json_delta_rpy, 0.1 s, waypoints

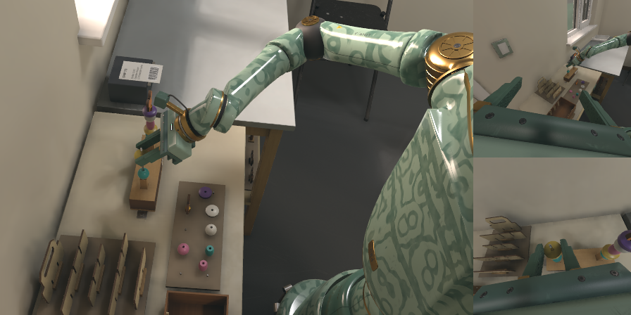R 632 -202 181, 74 9 -67, 13 -99 1, 32. L 375 286 487, 63 -70 -34, -78 -53 -34, 110. Camera 497 376 953, -7 -61 -79, -99 -4 12

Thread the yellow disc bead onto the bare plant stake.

{"right": {"position": {"x": -0.7, "y": 0.4, "z": -38.3}, "rotation": {"roll": 0.0, "pitch": -0.1, "yaw": 0.0}, "grip": 0.23}, "left": {"position": {"x": -0.1, "y": 0.6, "z": 0.0}, "rotation": {"roll": 0.0, "pitch": 0.0, "yaw": 0.7}}}
